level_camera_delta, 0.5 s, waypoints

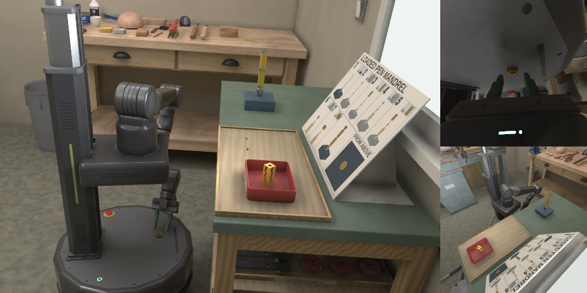R -186 1063 1341, -13 72 -68, 98 0 -18, 44. Camera 1346, 3 44 90, 100 -6 0

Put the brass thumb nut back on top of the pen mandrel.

R497512485500500499500
